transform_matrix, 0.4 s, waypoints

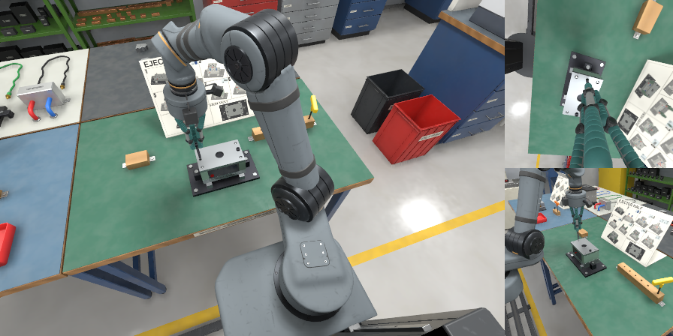R 518 161 195, 0 5 -100, 51 86 5, 12. Base. Camera 9 146 748, 54 -18 -82, -31 -95 0
matrix: -0.862 0.507 0.002 0.518 0.506 0.861 0.052 0.161 0.025 0.046 -0.999 0.195; gripper: 0.012
base: 0.000 0.000 0.000

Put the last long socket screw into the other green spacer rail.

matrix: -0.862 0.507 0.002 0.518 0.506 0.861 0.053 0.161 0.025 0.047 -0.999 0.177; gripper: 0.007
